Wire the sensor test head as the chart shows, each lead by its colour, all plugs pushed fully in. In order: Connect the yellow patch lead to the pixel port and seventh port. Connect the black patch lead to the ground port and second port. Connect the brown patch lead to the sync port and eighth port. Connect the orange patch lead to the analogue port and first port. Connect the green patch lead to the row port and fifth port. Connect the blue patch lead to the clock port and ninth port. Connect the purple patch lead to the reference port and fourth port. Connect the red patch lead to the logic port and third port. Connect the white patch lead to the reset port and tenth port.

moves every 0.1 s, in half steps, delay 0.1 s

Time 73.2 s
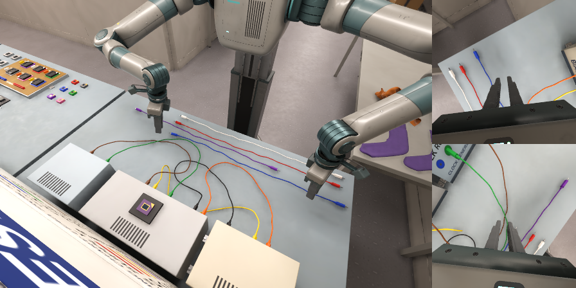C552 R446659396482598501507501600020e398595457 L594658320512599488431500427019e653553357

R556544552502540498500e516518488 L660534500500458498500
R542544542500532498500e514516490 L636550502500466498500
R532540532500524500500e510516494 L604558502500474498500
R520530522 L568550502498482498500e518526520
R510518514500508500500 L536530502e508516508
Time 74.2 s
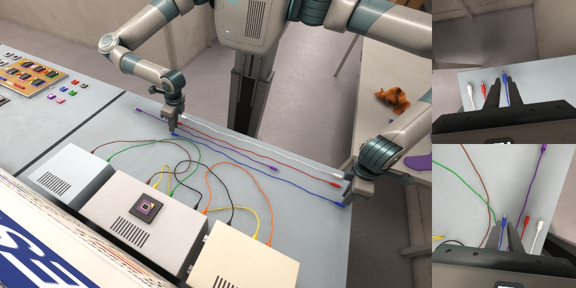C552 R457669406483598506533500594020e401599455 L626669319515599492454500411019e671558372

hold
hold
L496496504
R496500504 L494496506
hold
hold
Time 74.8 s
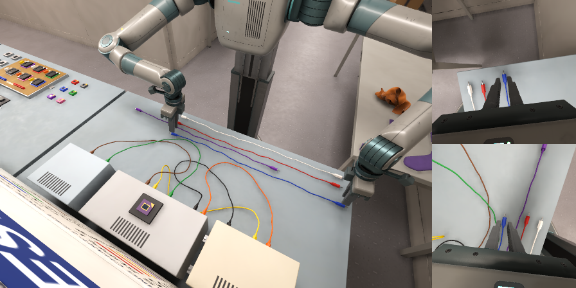C552 R457669406483598506533500594020e401599455 L625669319515599492454500411019e671558372

hold
hold
R500516504 L500516502
R500536504 L498534502
R500550504 L498550502
R500552502 L498552500
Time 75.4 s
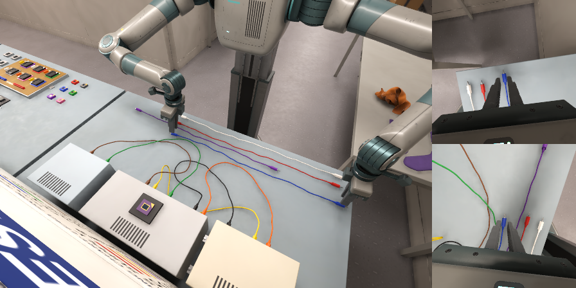C552 R457672406483598506533500594020e401600455 L625671320515599492454500411019e670559371

R500542502 L498542500
R500532504 L500530502
R500518504
L500506504
hold
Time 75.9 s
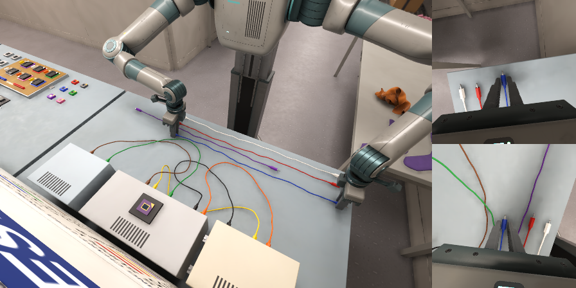C552 R457680406483598506533500594020e403604457 L625680319515599492454500411019e667562368

hold
hold
R500498502500500498481 L498498502500500500481
hold
hold
R498498502500500500500
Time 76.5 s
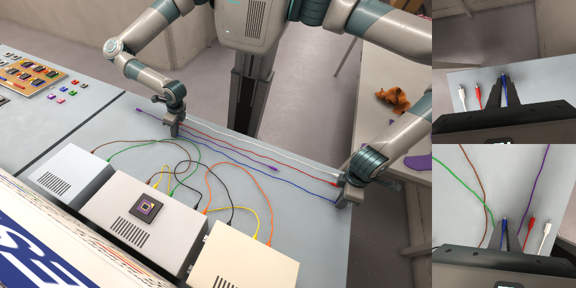C552 R457680406484599506533500594013e403604457 L625680319515599492454500411012e667562368

hold
hold
R498488500 L492472504500502500500
R496478498500498500500 L482444506498506500500
R492462496498492500500 L458412508498514500500
R490452494498484500500 L430396514496522502500
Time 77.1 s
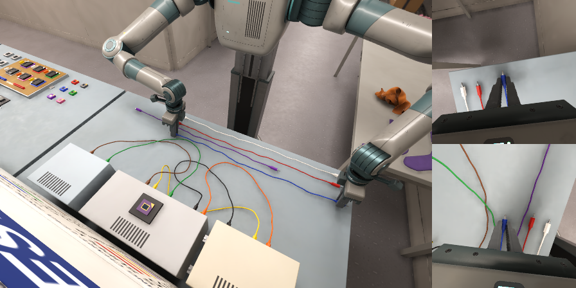C552 R457678406484599506533500594013e403603457 L623676319515599491453499412012e668561369

R484442488496476502500 L394404520496528502500e484470482
R478438482496470502500 L366424524496532504500
R472438472496464502500 L346454528496534504500
R466444468496462500500 L338476530496536504500
R462450462496462500500 L334488530496538504500e402496426
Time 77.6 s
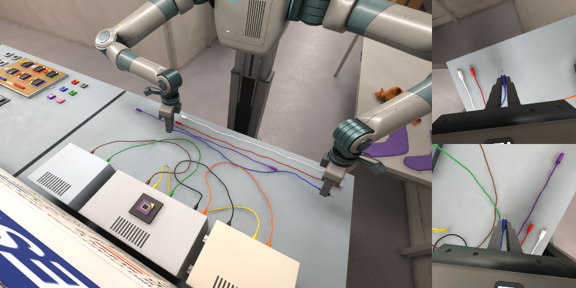C552 R453667402482598500514503599013e399595456 L600660323511598486436496423012e664556365

R458458462494462500500 L332492532496540506500e390496426
R458466458494460500500 L332492532496540506500
R456474458494460500500 L332492532496542508500
R456482456494460500500 L330492532496542508500
R456486456494460500500 L330494532496544508500e376508448
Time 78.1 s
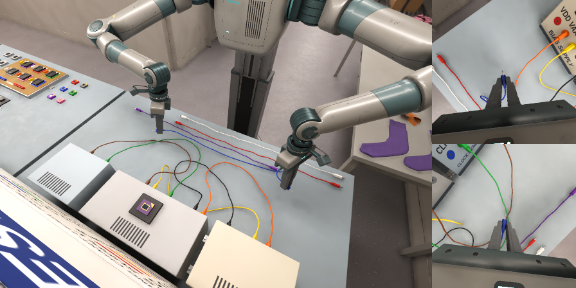C552 R444660393484598492487506599013e395587457 L566659329503598481417492445012e643556351

R454490456494460500500 L332494532496544508500e372506454
R454492456494460498500 L332494532496544508500e368502460
R456492456494460498500 L332494532498544510500e368504468
R456494456494460498500 L332494532498544510500e370504474
R456492456494460498500e490482512 L332492532498544510500
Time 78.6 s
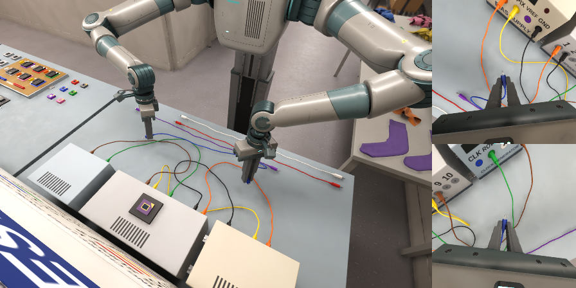C552 R435658384488598485460509591013e392582461 L531658334492598480405486472012e617557342

R456492456494460498500 L334492530498544508500
R456490454494460496500 L332490530498542508500
R456494456494462496500 L334496532500542510500
R454492452494462496500 L334494532500542510500
R454492450494460498500 L334494532500542510500
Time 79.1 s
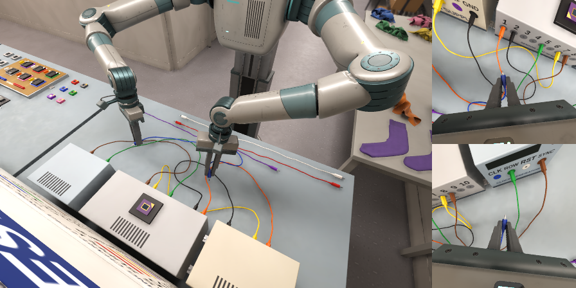C552 R426657375496598479436514576013e390579463 L497657340481597484402481502012e590557339

R454494448496460498500 L334492530500540508500
R454498446496460498500 L332492530500538508500
R456506444496462496500 L334492530502536508500
R458516444496464496500 L336496528502534508500
R466522448496470498500 L344506512502532508500
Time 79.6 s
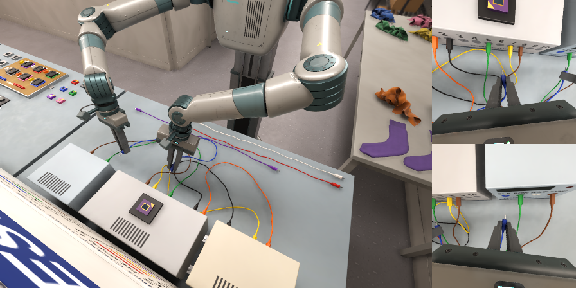C552 R416658363505597477419517555013e390577461 L463656346473596491407476529012e564561344

R474524456496478498500 L360520492502528508500
R482522464498488500500 L396532470500522506500
R488518472 L434536458
L468526464498506504500
R500502492 L490514478
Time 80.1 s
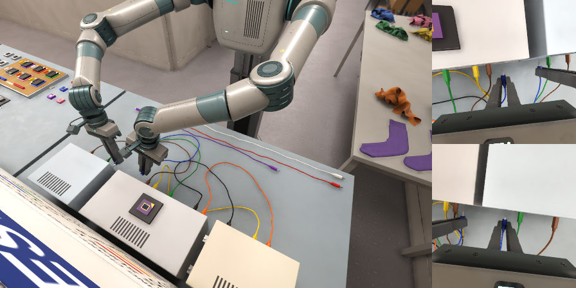C552 R411663355509597476413519545013e394580455 L439661343469595498414473543012e542571354

hold
hold
hold
hold
hold
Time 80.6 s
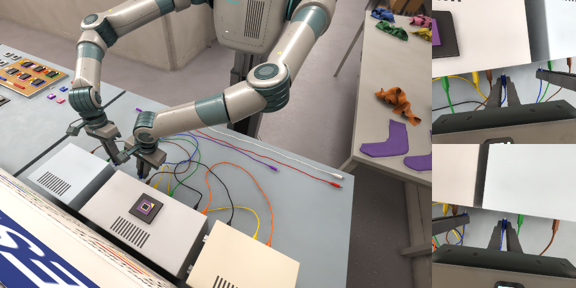C552 R411663354509597476413519545013e395580454 L438663341468595497414472544012e541573355

L506498500
R506496500 L508498500
L510498498
R506496500500498500500
hold
hold
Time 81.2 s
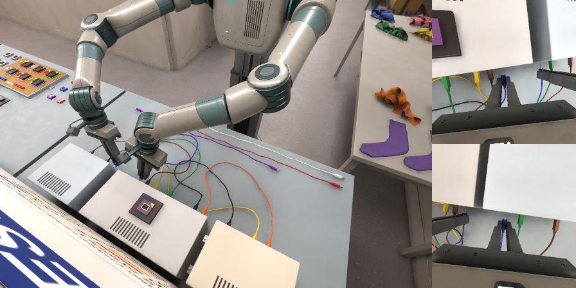C552 R411663354509597476413519545013e395580454 L439663340468595497414472544012e541573355

hold
R502498496 L500496498
R500498492 L498496494
R498498490 L496498490
R496498488 L496498490
R496498490 L496498490
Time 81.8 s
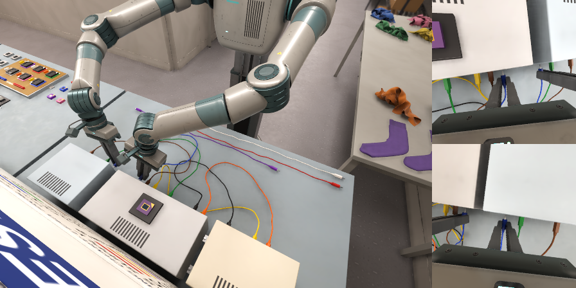C552 R411663353509597476412519544013e395581453 L438663339468595497414472544012e541573355

R498498490 L498496490
R500496494
R500498496498502502500
hold
hold
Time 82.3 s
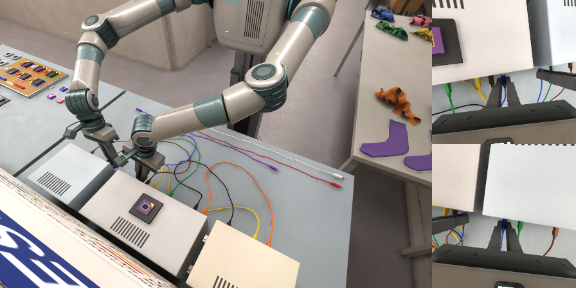C552 R410663352509597476412519544013e396581451 L437663338468595497414472544012e539574356

R502498498500500500500
hold
hold
hold
R496498490 L498498490
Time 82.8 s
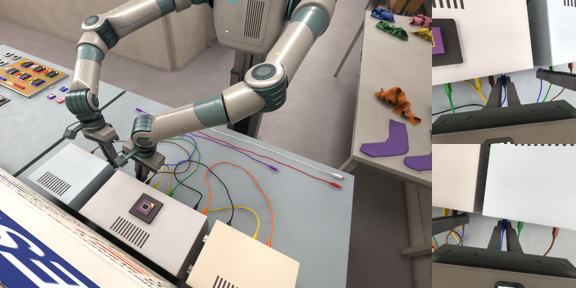C552 R410663351509597476412519544013e396581451 L437663338468595497414472544012e539574356

R492498482 L494498482
R488498474 L488498472
R488498472 L488498470
R488498472 L488498472
hold
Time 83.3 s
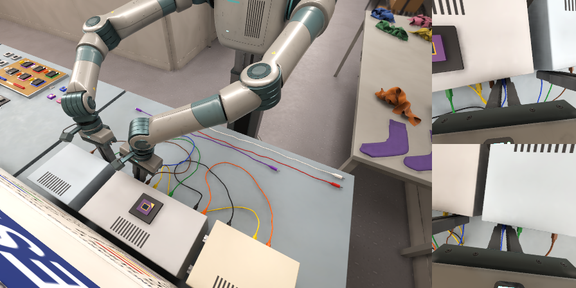C552 R409663349509597477412519544013e398581448 L436663336469595499414473544012e536575358

hold
hold
hold
R498498492 L498498492
R502498500494502502510 L502498500496498504510
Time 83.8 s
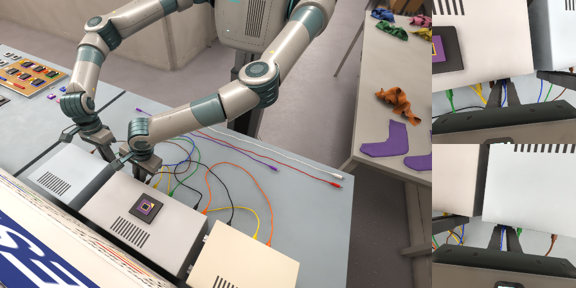C552 R409663349510597478412519544013e399581447 L436663336469595499414473544012e535576360

R504498502494502502507 L504498502496498504507
hold
hold
R506492508 L508490510
R506476514 L516472512500498500500
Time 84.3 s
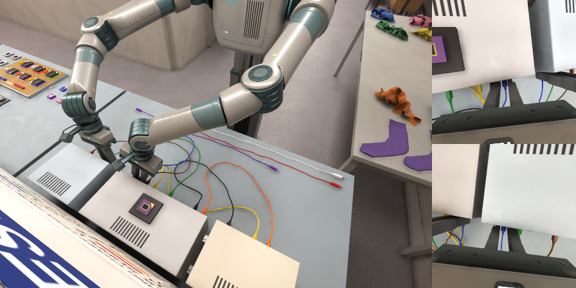C552 R409663349509597476413519545020e397581449 L436663335468595497414472543019e538575357

R504462522500504502500 L530454514500494498500
R502450542502514502500 L564446520498484496500
R500448568502526502500 L602452524498474496500e580434448
R498462596504538504500 L634470528498462494500
R498480616504546504500 L654486530498456492500
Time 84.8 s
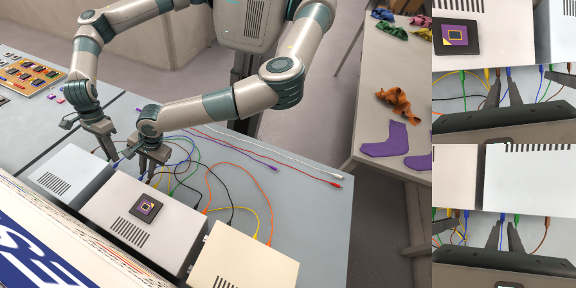C552 R409656357505597476417518552020e393577455 L446655338470595493410474535019e546567351

R496496628504554504500 L664500530500450490500
R494504632506556504500 L666506528500448490500
R494506628506558504500 L666506526500446490500
R494506626506560504500 L666506528502444490500
R496504622506560504500 L666506526502442488500
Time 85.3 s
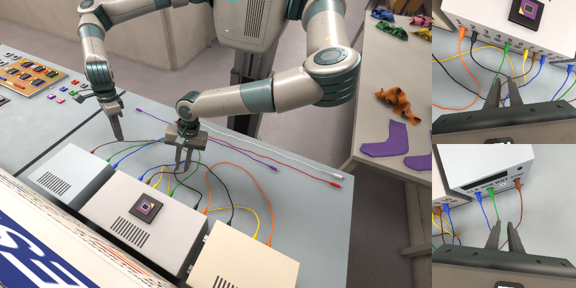C552 R407655382493597479441514580020e386575474 L478655344480596483402480502019e568557342

R496504620508560502500 L666506526502440488500
R496504620508560502500 L666506526504438488500e584498490
R494504618508560502500e490494560 L666508526504438488500e588498490
R494504620508560502500 L666508526506440488500
R494504622508558500500 L668506528506440488500
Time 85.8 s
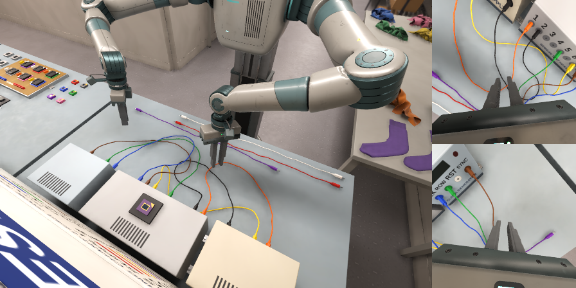C552 R405657406484598488479509597020e383575490 L511656349494598479409487462019e587556339

R494506624508558500500 L668506528506442488500
R494508628508558498500 L668508528506442490500
R494514628508558498500 L666510528508446490500e618508516
R496524628508556498500 L664514528508448492500e626506522
R496536616508552498500e504496566 L654530526508452492500
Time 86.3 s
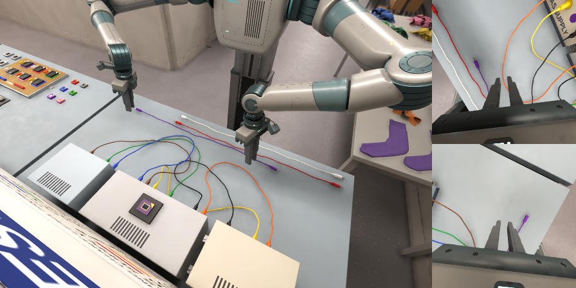C552 R404659431483598500520504598020e382573506 L544658355508598484430494429019e610558341

R498548602506544498500 L638546526506456494500
R498548576504534498500 L610556520506466494500
R500546556504524498500 L580556516504476496500
R500530532 L548540508
R500516516502506500500
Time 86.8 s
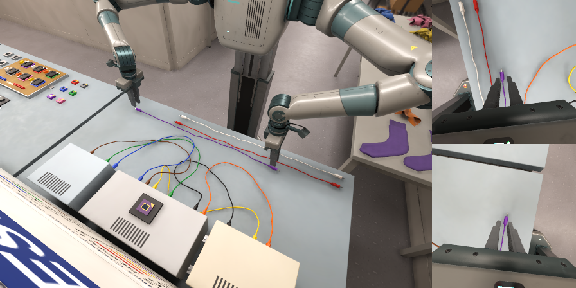C552 R403668449485599508545500589020e383573517 L568668359515599491451500413019e631562346

R500504506
hold
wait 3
L500498502
L498498504
hold
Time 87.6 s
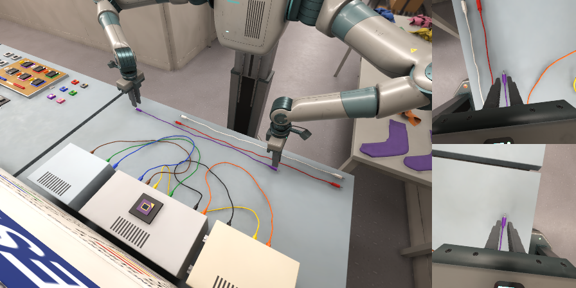C552 R403669450485598508547500588020e383573518 L569669359515598492452500412019e632564347

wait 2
L502500500
hold
R502502502 L502502500
R502516502 L502518502500502500500
R502536502 L502536502500506500500
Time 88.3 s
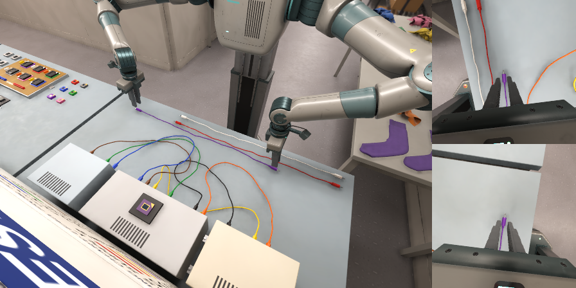C552 R403670450485598508547500588020e383573518 L569669359515598492452500412019e632564347

R502548500 L500550502500508500500
R502550500 L500552502500510500500
R500542502 L500544502500508500500
R502532502498502500500 L502532502
L502518502500504502500
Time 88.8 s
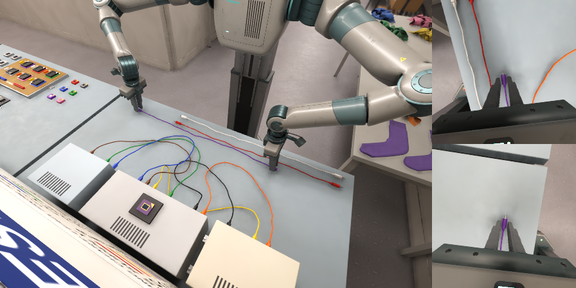C552 R403679450485599508547500588020e383577516 L569679359515598491447501415019e630569346

R502508502
hold
hold
hold
R502498500500500502480 L502500502500500500480
hold
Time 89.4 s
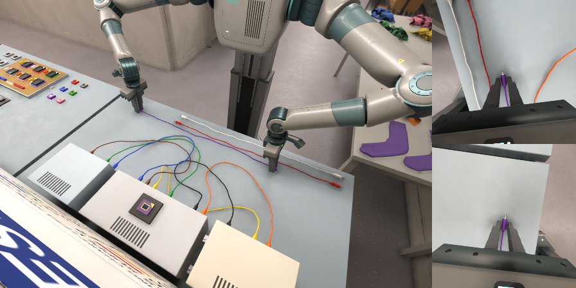C552 R403680450485599508548500588020e383578516 L569680359514599491446500416019e630570347

hold
R502498502500500500500
R502494500 L502498500
R506472496500496500500 L500486498500502500500
R510444486500492500500 L498470494500504500500
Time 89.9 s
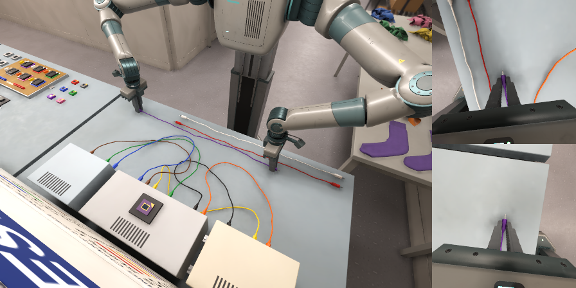C552 R403680450485598508548500588013e383578516 L569680359514599491446500416012e630570347

R524412464500482500500 L492448488500514500500
R540396442500472500500 L488434480500524500500e498450494
R560404410500462500500 L480424466500534500500
R576428388500458500500e496506378 L474424454500542500500
R588456370500454500500 L466432444500548500500
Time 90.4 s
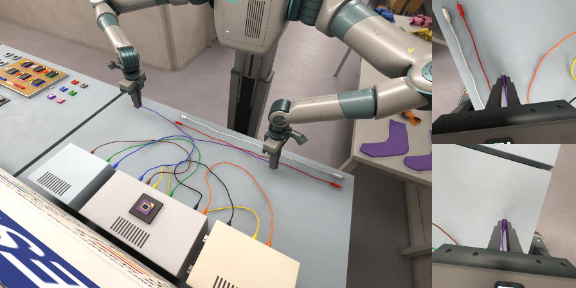C552 R410663439484599505532501595013e382575511 L566669355513599489435500424012e631563346

R592474362500450500500 L460444436500550500500
R594486358500448500500 L456458430500550500500
R596490358498446500500 L454470428500550500500
R596492360498446500500 L454480428498550500500e468476490
R596492360498444500500 L454486428498550502500e466478490
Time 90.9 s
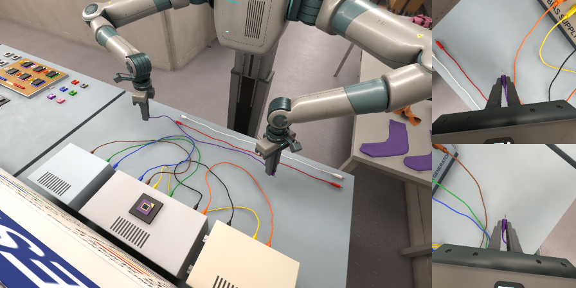C552 R428659411483599500497500600013e385580479 L558660342509599486413501451012e628554345

R596492358498444500500 L456490430498550500500e466482490
R596492358498444500500 L456492430500550502500
R596494360498444498500 L456494430500550500500
R596490358496444498500 L454490428500550502500
R594490360496444498500 L452490428498550500500
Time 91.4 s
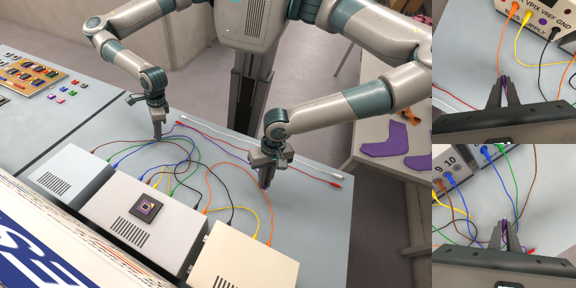C552 R447658382485599493459500591013e397581450 L549658327503599484401500484012e622551343

R594490358496446500500 L452490426498550500500
R594492360498446500500 L450490426498552500500
R594492360498448500500 L450492422498552502500
R594492360498450498500 L448498420500550502500
R592494358498454498500 L448506418500548500500e440518490
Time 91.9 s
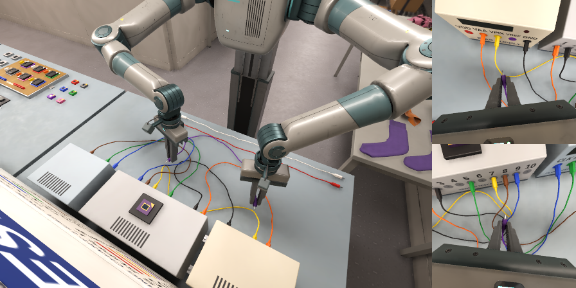C552 R467657353489599488428501569013e415580426 L539657311497599484402500520012e615550341

R574506360498458498500 L454516424498542500500e438524490
R552518364496462500500 L458524432498536500500
R520530386496472500500 L468528446498524500500
R496534414496482500500 L476524460
R486528452 L486514478
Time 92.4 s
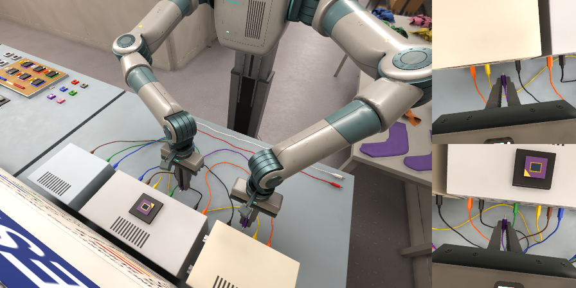C552 R479660325494599486412501548013e438579409 L530661296493599486410500544012e604555340

hold
R492504496
R496500502
hold
hold
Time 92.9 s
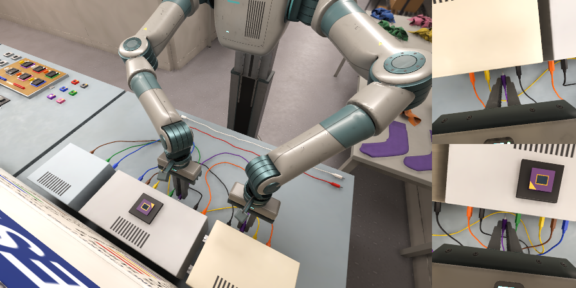C552 R477663321494599484411502546013e443581407 L529663294493599485411500545012e602557340

R496500498 L498500498
R492498494 L494500492
R490498490 L490498488
R490498486 L490498484
R488498482498500500500 L488498482
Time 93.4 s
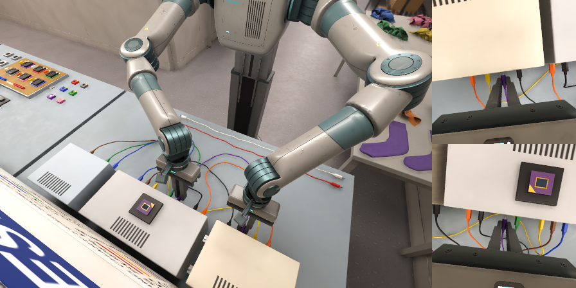C552 R476663319494599484411502546013e445581407 L528663292492599485411500545012e601558339

R486498478 L486498476
R484498470 L482498466
R482498468 L484500468498500502500
R486498474 L486500472
R490498480 L488500478496500502500
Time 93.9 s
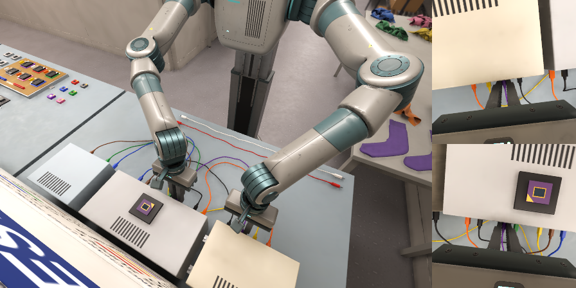C552 R474663316495599486411502546013e449581405 L526663289493599487411500545012e596560339

L490500480
hold
hold
R496498492 L496500492
R500498500494500502510 L500500500496500502510
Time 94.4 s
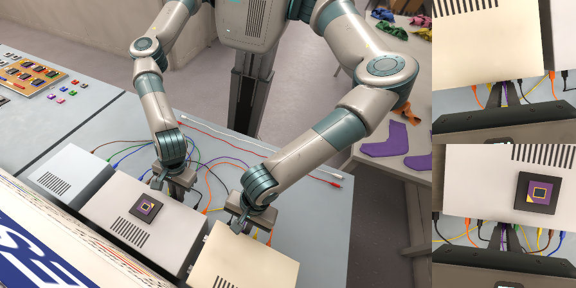C552 R474663316495599486411502546013e452581404 L526663289493599487411500545012e595561340

R500498502494498502507 L502500502496500502507
R504502510
R502498512498500500500
R502492512 L502490510
R504470518500504500500 L508468516498496500500
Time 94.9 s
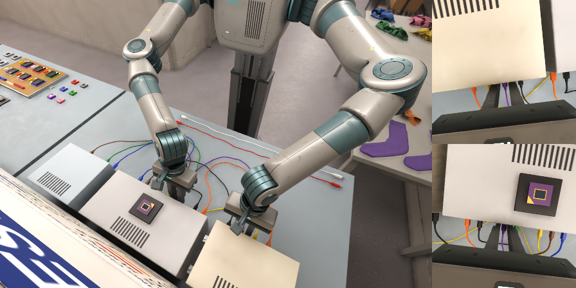C552 R474663315494598484411502545020e448581405 L526664289492599485411500546022e597559339

R506450530500508500500 L518450526498490500500
R504444566500522500500 L552444544500478500500
R496452606500536500500 L588454560500464500500
R486472640500548500500 L624472570500450500500e612458518
R478490660500558500500 L642488574500442500500
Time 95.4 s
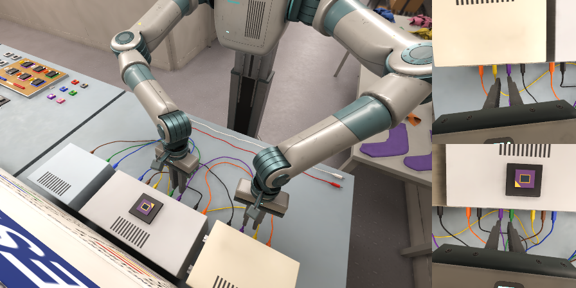C552 R475655326491598484418502557020e438577409 L536655296494598483406500533019e607553340

R474500668502564500500 L650500576502436500500
R474506670502568500500 L654506576502432500500
R474508670504572500500 L654510576502430500500e628518546
R474510672504574500500 L654508574502428500500e628526554
R472510672504574500500 L654508574500426500500
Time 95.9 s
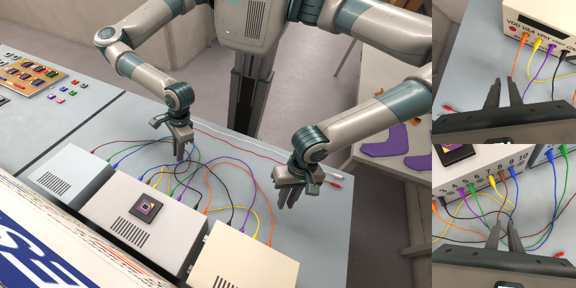C552 R470655359485598489451502587020e419579422 L566656310501598483401499488019e634549347

R472510672504574500500 L654506574500426498500
R472508672502574500500 L654506576500426498500
R474508672502574500500 L654506576502428498500
R474510670502572500500 L654508576502430498500e610516590
R474516670504568500500e450526592 L652514576502434500500
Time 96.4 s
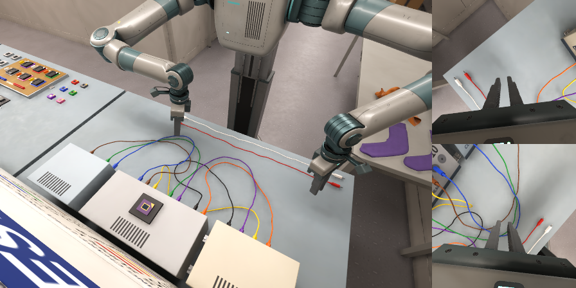C552 R465657393483598498500502600020e406586438 L598658325510599486420499440019e660554362

R476532662504564500500e452518590 L644530572500438500500
R478550648504558500500e458526590 L632546566500444498500
R484560618504546498500 L606556554500456498500
R488558586502532500500 L576556540500468498500
R492540550502518500500 L542540524
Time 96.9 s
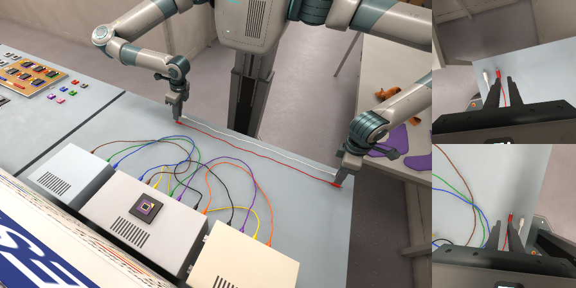C552 R461665422484599506539501592020e397592457 L625665338514599491449500414019e678558381

R496522526 L520520512
hold
hold
hold
hold
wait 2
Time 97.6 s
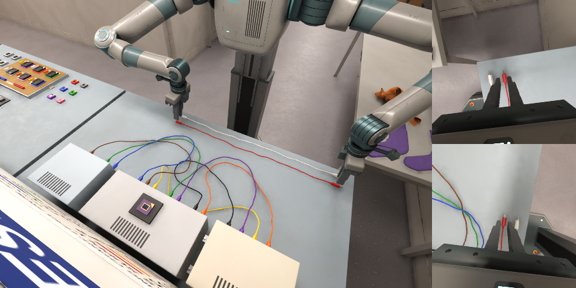C552 R460669426484598508544500590020e396595462 L628670340515598492454500411019e680559383

R496500504 L498496502
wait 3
L498498504
hold
hold
R500518504 L498516502
